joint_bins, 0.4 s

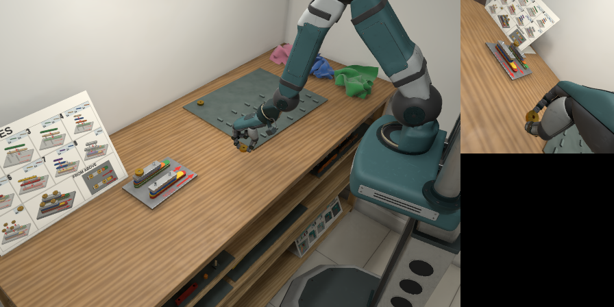R joints -4 34 134 -25 0, 501 47 97, 0 0 -100, 100 7 0, 11, tips 15 28 124, 16 64 126, 6 44 63. Torso joints 720. Base. Camera 62 982 924, 36 -68 -64, -87 -48 3

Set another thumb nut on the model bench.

128 161 118 105 128 0 128 128 128 128 128 128 128 128 128 128 128 128 128
